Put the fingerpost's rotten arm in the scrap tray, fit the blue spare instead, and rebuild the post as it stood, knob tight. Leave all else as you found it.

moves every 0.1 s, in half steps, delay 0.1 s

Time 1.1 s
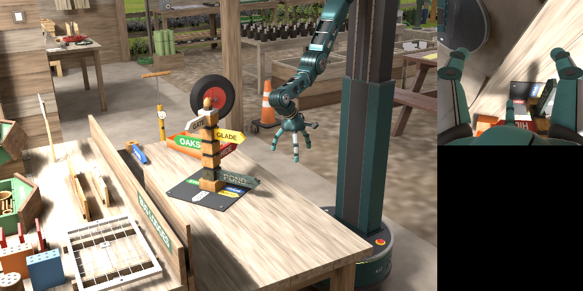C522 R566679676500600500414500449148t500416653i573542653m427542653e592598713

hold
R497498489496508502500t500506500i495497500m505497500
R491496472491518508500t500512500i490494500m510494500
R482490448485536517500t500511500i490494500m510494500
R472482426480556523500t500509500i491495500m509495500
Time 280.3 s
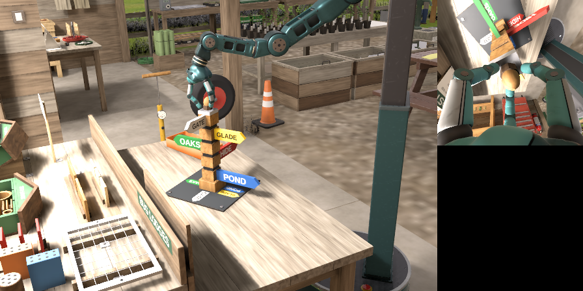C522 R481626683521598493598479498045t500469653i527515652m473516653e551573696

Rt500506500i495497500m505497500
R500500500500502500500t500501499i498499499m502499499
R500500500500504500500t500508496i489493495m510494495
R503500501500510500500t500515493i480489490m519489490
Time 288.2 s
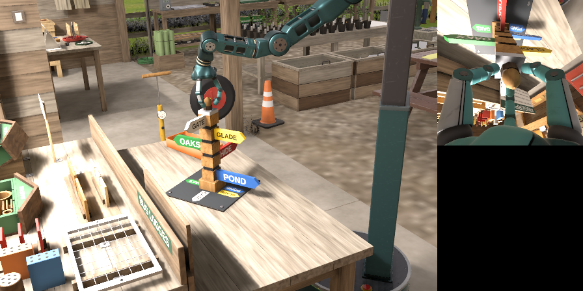C522 R481626683509598480563479425046t500469652i527516652m473516653e551573693

R499502498501402502500
R497500499501408502500
R497498499500420500500
R498498501500452500500
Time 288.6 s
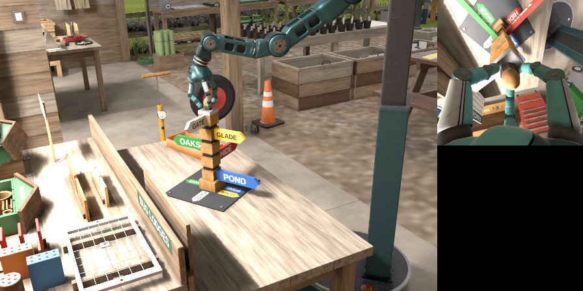C522 R481626682520598490596479484046t500469652i527516652m473516653e552574695

R500500500
R503502501500498500500
hold
hold
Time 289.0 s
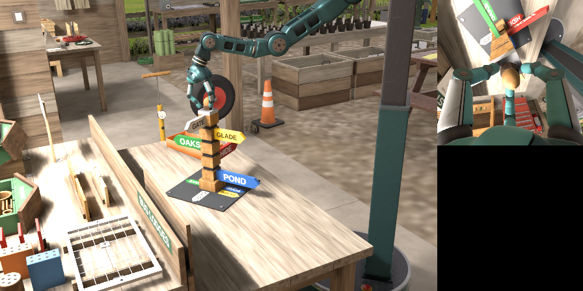C522 R481626682521598493598479498046t500469652i527516652m473516653e551573696

Rt500502500i498499500m503499500
Rt500507500i496498500m504497500
R500500500500502500500t500504500
Rt500504500i496498500m504497500
R500500500500504500500t500504500i496498500m505497500
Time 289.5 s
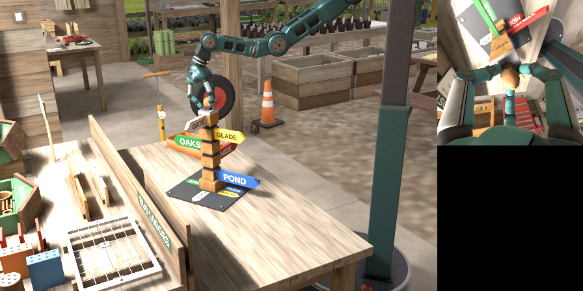C522 R481626683521598493598479497038t500474652i524514652m476514653e551573696

R500498500500510500500i496498500
R501498502500538500500t500503499i495497498m506497498
R501500504500570500500t500513494i483490491m518490490
R503502503500588500500t500522489i474485484m528484482
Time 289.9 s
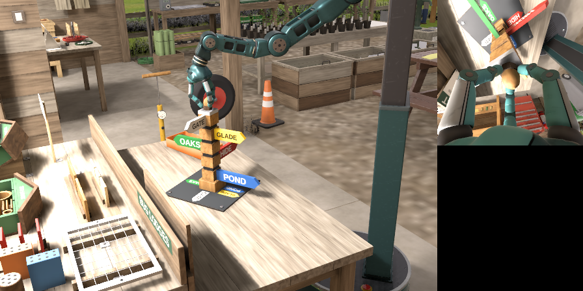C522 R481626682520598492597479490033t500476653i521512653m478512653e552574696

R503500503500596500500t500522489i474485484m528484482
R503498503500600500500t500524487i471483481m530482479
R505498502500602500500
R505498502500602500500m530482479
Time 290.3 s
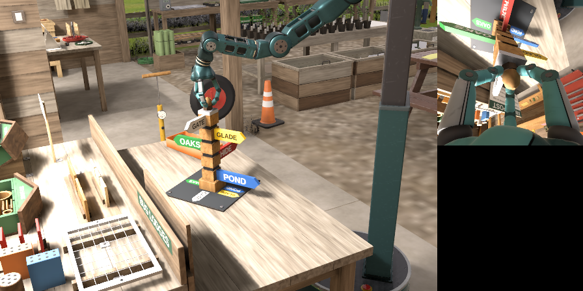C522 R481626683508598480563479425028t500478651i519511651m481511652e552574694

R504498500500600500500m531482478
R504498500500600500500
R504498499500600500500
R504498499500594500500
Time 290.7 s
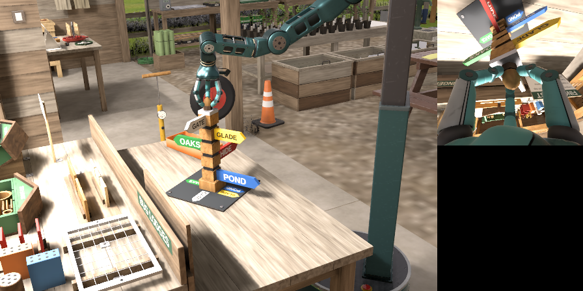C522 R482626683494598479503479402028t500478651i519511651m481511652e550570691

R504498499500582500500
R503498501500548500500
R501498502500516500500
Rt500522489i473484483m528483481
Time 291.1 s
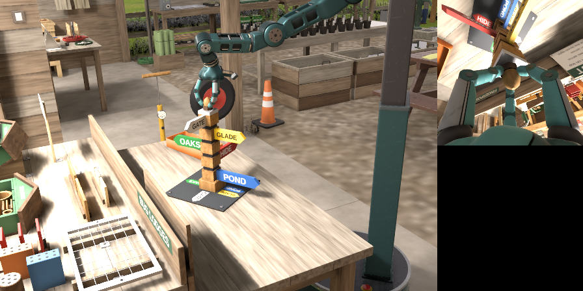C522 R482626683483598487443479421028t500478651i519511651m481511652e547563690

Rt500523488i472484482m529482480
Rt500516493i481488490m521487488
Rt500505498i493496497m508495497
R501498502500498500500t500499500i501500500m499500500
R501498502500496500500t500499500
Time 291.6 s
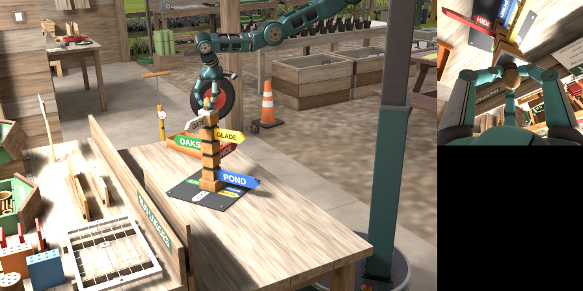C522 R482626683483598487442479421029t500477651i520511651m480511652e546562690

R501500502500488500500t500499500i501501500m499501500
R498500501498460501500t500498500i501501500m499501500
R498500501498430501500t500495500i504502500m495503500
R499500503501412502500t500494500i505503500
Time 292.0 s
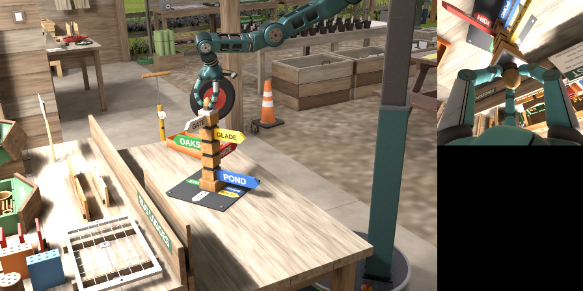C522 R482626683485598484454479414034t500475652i522513652m478513653e547564691

R496500501501404502500t500495501
R496500500500400500500m498501500
R496500500500400500500i501501501
R498502501500400500500
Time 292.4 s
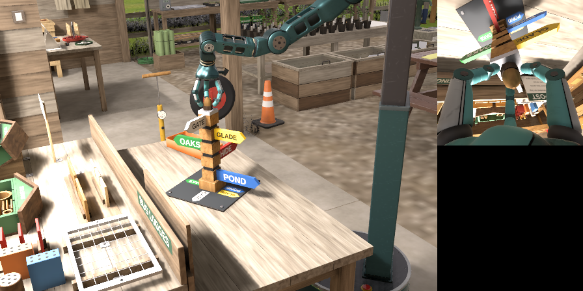C522 R482626683496597478511479403044t500470652i527515652m474515652e551571692

R497500499500398500500
R497500499501398502500
R497500499499400503500
R499500498500406500500
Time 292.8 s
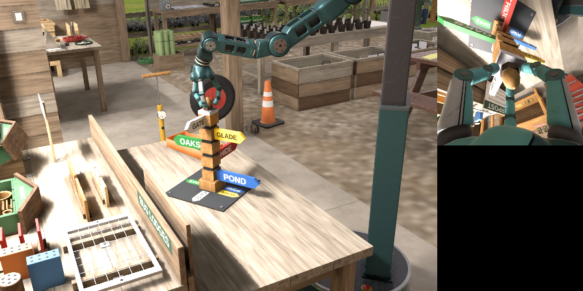C522 R481626683514598483581479445046t500469653i527516653m473515653e552574694

R499500498500420500500
R497498499500452500500
hold
R501500502
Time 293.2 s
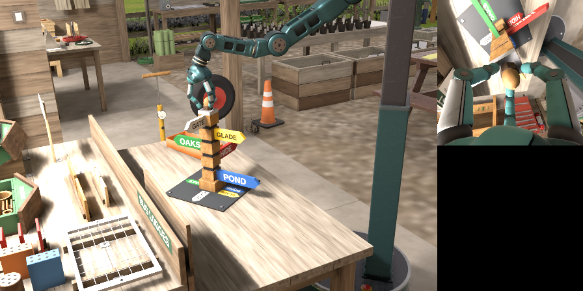C522 R481626682521598493598479495046t500469653i527516653m473515653e551573696

R503502501498500501500
hold
hold
Rt500503500i497498500m503499500
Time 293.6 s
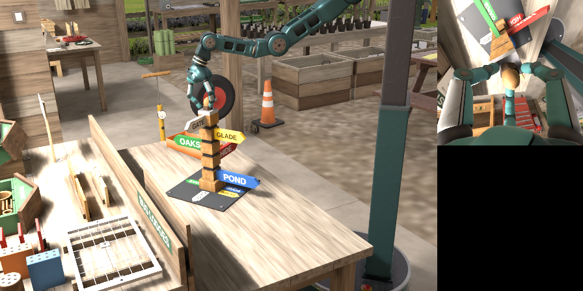C522 R481626682521598493598479498046t500469653i527516653m473515653e551573696

R500500500500502500500t500505500i495497500m504497500
Rt500505500
R500498500500502500500t500505500i495497500m504497500
R500498500500504500500t500505500i495497500m504497500
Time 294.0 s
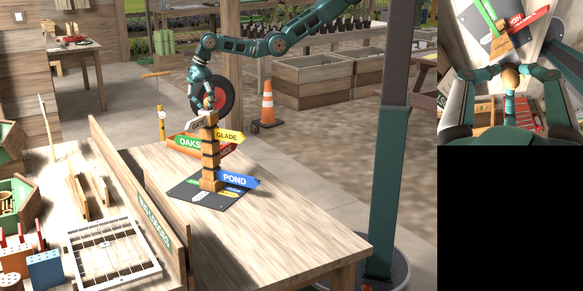C522 R481626682521598492598479497037t500474653i523513653m477513653e551573696

R501500502500512500500t500508497i490494496m509495496
R501500502502540499500t500516492i481489489m520489489
R503500503502570499500t500518491i479488487m522487487
R503498503500590500500t500516492i481489489m520488488
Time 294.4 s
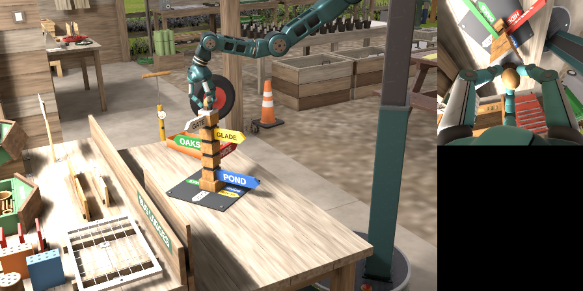C522 R481626683519598489595479476030t500476652i519511652m480512652e552574696

R503498503500598500500t500518492i479488488m523487487
R505498502500602500500t500521489i475486484m527484483
R504498500500604500500t500524487i471484480m530482479
R504498500500604500500t500525487
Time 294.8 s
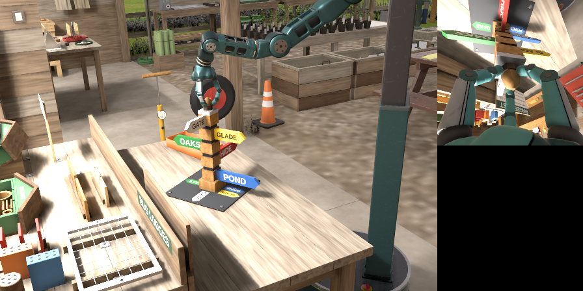C522 R482626683506598479554479418029t500477652i519511651m480512652e552574694

R504496499500602500500t500525487i471483480m531482478
R504496499500602500500t500525486i470483479m532481477
R502496499500602500500
R502496499500596500500
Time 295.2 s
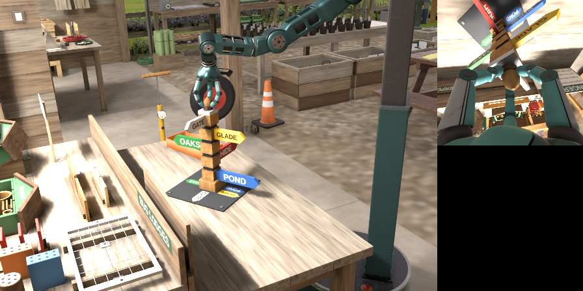C522 R482626683490598481481479404028t500477651i519511651m480512652e550569691

R502496499500582500500
R500496500500550500500
hold
hold
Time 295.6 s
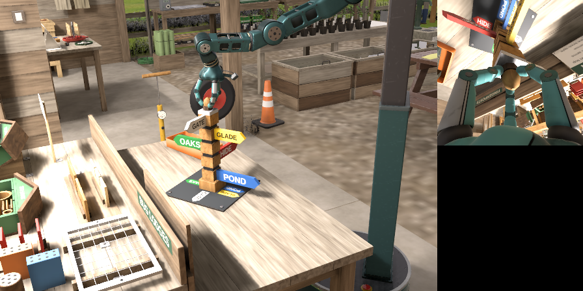C522 R482626682483598488438480424028t500477651i519511651m480512652e546561690

hold
Rt500514494i483490491m518489490
Rt500499500i499500500m501500500
R499496503501496502500i501500500m499500500
R499498503501488502500t500499500i501501500m499501500
R498500501500460500500t500499499i500500499m498501499
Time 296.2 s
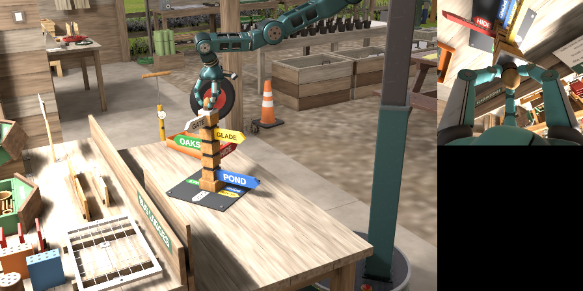C522 R482626683482598488439479423032t500475652i521512652m479512652e546561690

R498500501500430500500t500498500i501500499m498501500
R499502503498410501500t500495500i504503499m495503500
R499502503500400500500t500495501i506503500
R498500501500398500500
